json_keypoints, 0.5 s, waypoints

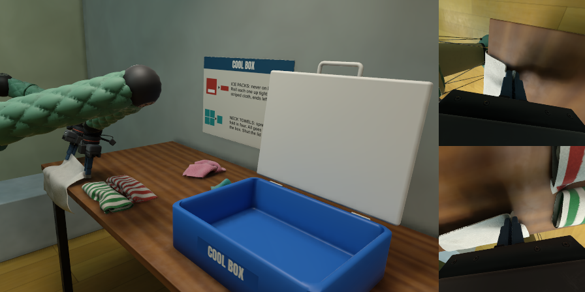R 565 -90 39, -20 3 -98, -15 -99 0, 3. L 600 137 38, -44 6 -90, 89 -14 -44, 3. Camera -76 -1317 525, 74 61 -27, 64 -77 3
{"right": {"points": [589.1, -93.3, 156.1, 566.9, -78.4, 38.6, 563.3, -101.6, 38.6]}, "left": {"points": [652.3, 129.4, 145.2, 609.6, 135.3, 32.6, 589.6, 138.5, 42.7]}}

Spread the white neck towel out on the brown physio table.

{"right": {"points": [657.1, -103.5, 151.9, 635.2, -90.4, 34.3, 632.1, -110.1, 34.3]}, "left": {"points": [720.0, 119.1, 141.2, 676.9, 125.1, 28.8, 658.3, 128.1, 38.1]}}
